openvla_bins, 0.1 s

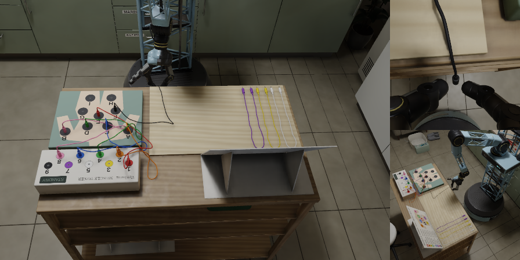R -175 -215 1661, -11 89 45, -99 -10 -4, 18, tips 0 -22 176, 30 124 158, 0 20 178, -30 123 158. Base. Camera 1970, 6 -60 -80

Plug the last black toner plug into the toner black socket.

128 128 127 128 128 128 33 128 128 128 128 128 128 128 128 128 128 128 128 128 128 128
